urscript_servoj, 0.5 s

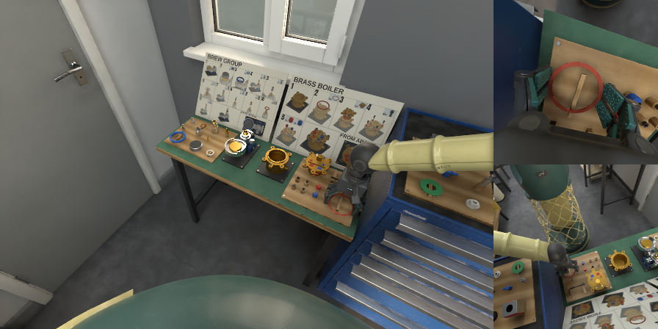R joints 107 23 47 106 97 51 -102, 680 -48 764, 0 0 -100, 5 100 0, 88. Torso joints 625. Camera 121 36 1472, 59 31 -74, 46 -89 0
servoj([1.8702, 0.4026, 0.8125, 1.8561, 1.7007, 0.8978, -1.7879])
rq_move(55)
set_torso([0.625])

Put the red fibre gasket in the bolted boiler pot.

servoj([1.9336, 0.3399, 0.8826, 1.8199, 1.8200, 0.9703, -1.8074])
rq_move(66)
set_torso([0.624])
